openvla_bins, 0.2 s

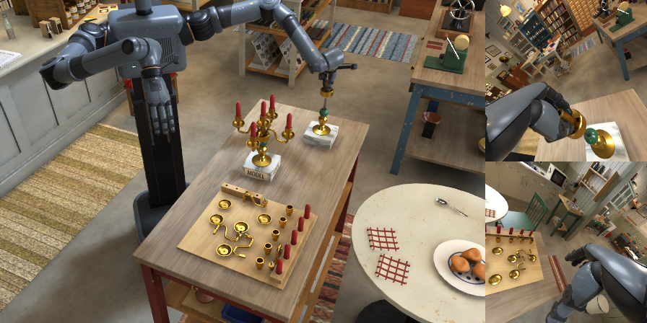R -249 -136 1400, 0 77 63, 30 60 -74, 96, tips 17 -13 122, 29 106 123, 6 107 125, -18 107 121. L 364 -321 1857, 2 74 67, -1 68 -74, 10, tips 16 -35 123, 25 -61 124, 6 -61 125, -14 -43 56. Base. Camera 1205, 0 -78 -63

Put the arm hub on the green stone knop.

128 128 128 128 128 128 255 128 128 128 128 128 128 128 128 128 128 128 128 128 133 131 128 128 128 0 126 128 128 128 129 127 128 128 128 128 128 128 128 128 128
